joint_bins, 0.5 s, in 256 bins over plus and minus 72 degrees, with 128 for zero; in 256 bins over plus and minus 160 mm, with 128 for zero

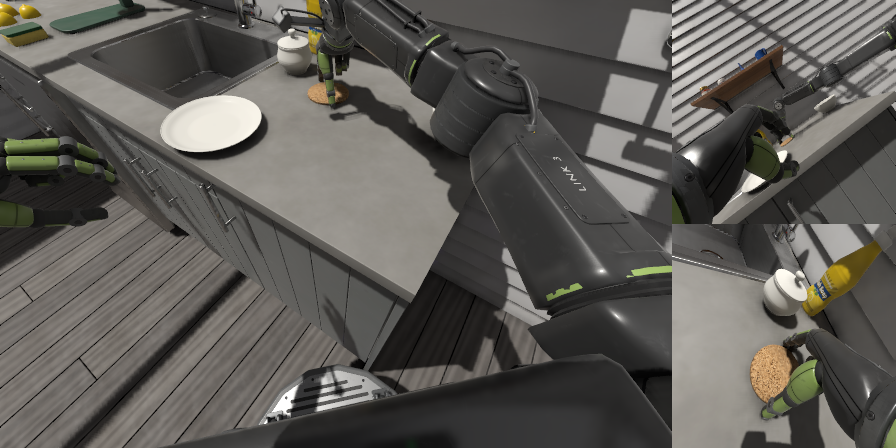R joints 94 6 -79 33 65 -66 29, 733 -111 15, 1 -1 -100, 100 -1 1, 96, tips 15 -12 123, 24 105 124, 6 106 125, -10 40 66, -22 39 60. L joints 69 98 -70 122 0 41 90, 372 233 97, 31 -70 -65, -28 58 -76, 43, tips 15 -17 124, 24 -75 126, 6 -75 125, -10 -40 67, -21 -39 60. Torso joints 294. Camera 95 -11 344, 58 -11 -80, -18 -98 0

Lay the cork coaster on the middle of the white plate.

127 128 128 127 128 129 128 255 128 128 128 128 128 128 128 128 128 128 128 128 128 128 128 128 128 128 128 128 128 128 105 128 126 128 128 128 128 128 128 128 128 128 127 128 128 128 128
